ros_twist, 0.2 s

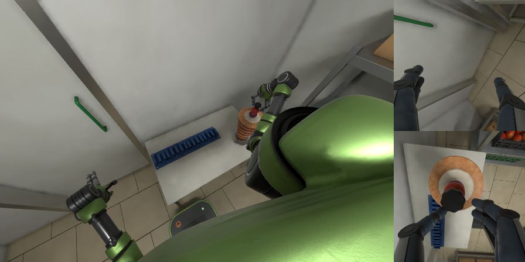R 450 -686 448, 0 0 -100, -98 -20 0, 45, tips 0 -32 145, 12 31 146, -12 30 146. L 478 336 332, 74 22 -64, -61 -18 -77, 126, tips 0 75 145, 12 -74 147, -12 -74 147. Base. Head -29 56. Camera 96 -34 1071, 49 -27 -83, -48 -88 0

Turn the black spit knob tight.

right_twist: {linear: {x: -0.009, y: -0.041, z: 0.002}, angular: {x: 0.00, y: 0.00, z: 0.00}}
right_gripper: {position: 0.046}
right_thumb: {thumb_x: 0.000, thumb_y: 0.000, thumb_z: 0.000}
right_index: {index_x: 0.000, index_y: 0.006, index_z: 0.001}
right_middle: {middle_x: 0.000, middle_y: 0.000, middle_z: 0.000}
left_twist: {linear: {x: 0.000, y: 0.000, z: 0.000}, angular: {x: 0.00, y: 0.00, z: 0.00}}
left_gripper: {position: 0.126}
left_thumb: {thumb_x: 0.000, thumb_y: 0.000, thumb_z: 0.000}
left_index: {index_x: 0.000, index_y: 0.000, index_z: 0.000}
left_middle: {middle_x: 0.000, middle_y: 0.000, middle_z: 0.000}
cmd_vel: {linear: {x: 0.001, y: 0.001}, angular: {z: 0.01}}
head: {pan: 0.00, tilt: 0.00}
